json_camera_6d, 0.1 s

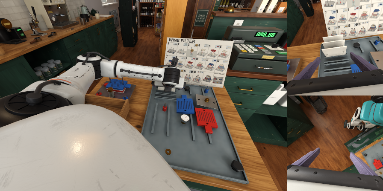R 482 233 -134, 0 75 66, -59 -54 61, 128. L 137 -53 697, 14 7 99, 98 12 -14, 128. Base. Head 54 41. Camera 505, 0 -75 -66
{"right": {"position": [0.482, 0.233, -0.134], "rotation": [-0.810, 0.387, -0.440, -0.586, -0.536, 0.608], "gripper": 0.128}, "left": {"position": [0.137, -0.053, 0.697], "rotation": [0.132, -0.990, 0.050, 0.982, 0.124, -0.143], "gripper": 0.128}, "base": [0.000, 0.000, 0.000], "head": [0.943, 0.721]}

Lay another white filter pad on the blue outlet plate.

{"right": {"position": [0.482, 0.232, -0.134], "rotation": [-0.810, 0.387, -0.440, -0.586, -0.536, 0.608], "gripper": 0.128}, "left": {"position": [0.139, -0.053, 0.708], "rotation": [0.131, -0.990, 0.052, 0.982, 0.122, -0.144], "gripper": 0.128}, "base": [0.000, 0.000, 0.000], "head": [0.942, 0.721]}
